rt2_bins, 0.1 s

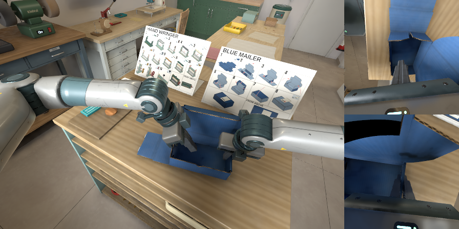R 583 -164 29, 31 -1 -95, -3 -100 0, 8. L 538 -22 102, 14 -50 -85, 98 18 5, 0. Base. Camera 188 2 576, 71 12 -69, 22 -97 6

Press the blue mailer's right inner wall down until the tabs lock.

0 128 128 128 128 128 128 254 121 113 128 107 125 141 255 128 128 128
